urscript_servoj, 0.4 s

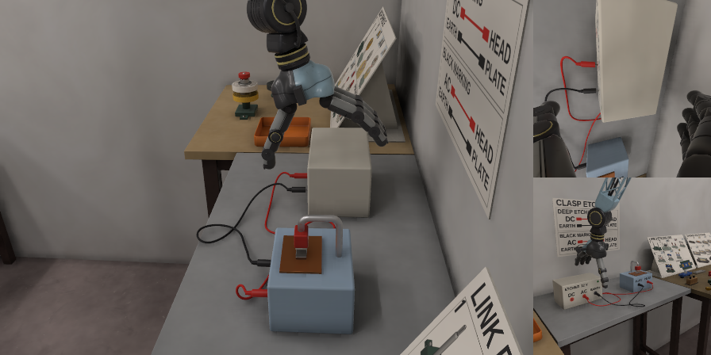R joints -37 44 -20 106 8 19 34, 741 224 130, 29 -8 -95, 91 -28 30, 152, tips 0 -111 163, 30 109 166, 0 109 165, -30 109 166. Torso joints 581. Camera 502 -650 547, 12 88 -46, 99 -17 -5
servoj([-0.6518, 0.7684, -0.3475, 1.8425, 0.1427, 0.3293, 0.5876])
rq_move(0)
set_thumb([0.000, -0.111, 0.163])
set_index([0.030, 0.109, 0.166])
set_middle([0.000, 0.109, 0.165])
set_ring([-0.030, 0.109, 0.166])
set_torso([0.581])

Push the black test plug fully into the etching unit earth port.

servoj([-0.6777, 0.7847, -0.3680, 1.8281, 0.1408, 0.3347, 0.6094])
set_thumb([0.000, -0.112, 0.163])
